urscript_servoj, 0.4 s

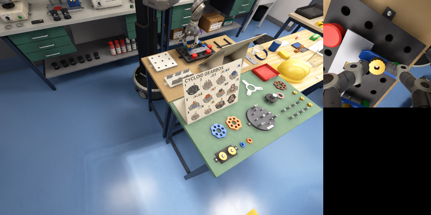R joints -36 53 -49 132 70 44 88, 429 -67 904, 0 0 -100, -100 -2 0, 25, tips 0 -26 175, 30 94 176, 0 23 178, -30 95 176. Torso joints 891. Base. Camera 852 -1098 1588, -29 45 -84, 81 59 4
servoj([-0.6236, 0.9337, -0.8614, 2.3106, 1.2294, 0.7764, 1.5419])
rq_move(213)
set_thumb([0.000, -0.026, 0.175])
set_index([0.030, 0.094, 0.176])
set_middle([0.000, 0.023, 0.178])
set_ring([-0.030, 0.095, 0.176])
set_torso([0.891])
set_base([0.000, 0.000, 0.0000])

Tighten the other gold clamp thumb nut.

servoj([-0.7225, 1.0329, -0.9679, 2.3121, 1.2605, 0.9165, 2.3085])
rq_move(237)
set_thumb([0.000, -0.013, 0.171])
set_middle([0.000, 0.002, 0.170])
set_base([0.000, 0.000, -0.0006])
